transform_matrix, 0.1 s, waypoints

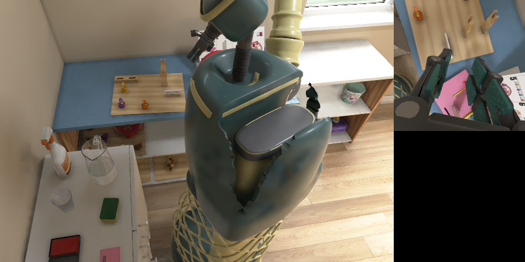R 634 -234 308, 42 26 -87, 53 -85 0, 34. Base. Camera -452 505 1230, 53 -38 -76, -56 -83 3
matrix: 0.732 0.535 0.422 0.634 0.466 -0.845 0.263 -0.234 0.497 0.004 -0.868 0.308; gripper: 0.034
base: 0.000 0.000 0.000

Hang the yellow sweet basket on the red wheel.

matrix: 0.727 0.540 0.425 0.665 0.466 -0.842 0.272 -0.192 0.505 0.000 -0.863 0.289
